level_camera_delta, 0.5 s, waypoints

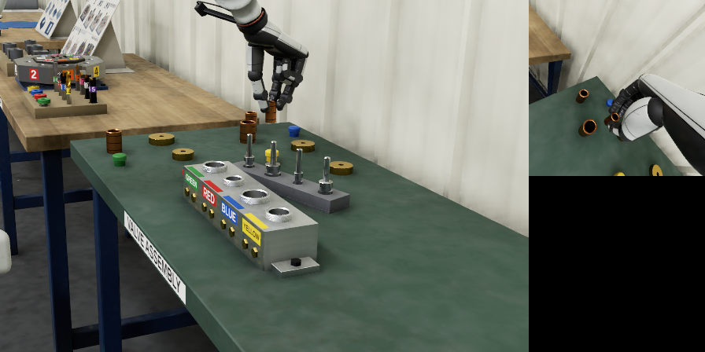R 25 330 1553, 2 100 3, 69 -4 72, 14, tips 21 48 176, 34 84 178, 8 82 177, -14 60 80, -31 59 72. Base. Camera 1275, 1 31 95, 100 -3 0

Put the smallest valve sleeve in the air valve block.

R474449309499541501486t502514496i498492497m500496498r500500500l501500500
